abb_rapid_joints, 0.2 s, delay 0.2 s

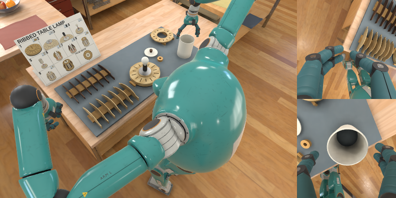R joints 45 127 -68 107 119 -57 125, 257 -589 173, 0 0 -100, -70 -71 0, 118, tips 0 -69 145, 12 67 147, -12 67 146. L joints 53 87 -17 112 -80 93 -42, 428 335 296, 21 -19 -96, 10 -97 22, 12, tips 0 15 146, 12 -14 147, -12 -14 147. Torso joints 474. Base. Camera -58 484 953, 28 -51 -81, -86 -51 2
T_ROB_R: MoveAbsJ [44.9,126.9,-67.9,107.0,118.6,-57.2,124.7], vmax, fine, tool0;
T_ROB_R: g_MoveTo 118.3;
T_ROB_R: Set_thumb [0.0,-68.5,145.4];
T_ROB_R: Set_index [11.5,67.0,146.5];
T_ROB_R: Set_middle [-11.5,66.8,146.5];
T_ROB_L: MoveAbsJ [52.8,86.7,-17.3,112.4,-79.5,93.3,-41.5], vmax, fine, tool0;
T_ROB_L: g_MoveTo 12.5;
T_ROB_L: Set_thumb [0.0,15.4,145.5];
T_ROB_L: Set_index [11.5,-14.2,146.6];
T_ROB_L: Set_middle [-11.5,-14.2,146.6];
Set_torso [474.1];
Set_base [0.0,0.0,0.0];

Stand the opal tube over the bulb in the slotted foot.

T_ROB_R: MoveAbsJ [43.0,124.3,-69.4,107.1,116.3,-53.4,126.0], vmax, fine, tool0;
T_ROB_R: g_MoveTo 117.0;
T_ROB_R: Set_thumb [0.0,-66.0,145.4];
T_ROB_R: Set_index [11.5,65.0,146.5];
T_ROB_R: Set_middle [-11.5,64.3,146.4];
T_ROB_L: MoveAbsJ [52.8,86.8,-17.3,112.4,-79.5,93.3,-41.6], vmax, fine, tool0;
T_ROB_L: g_MoveTo 12.2;
T_ROB_L: Set_thumb [0.0,15.2,145.3];
T_ROB_L: Set_index [11.5,-14.1,146.8];
T_ROB_L: Set_middle [-11.5,-14.1,146.8];
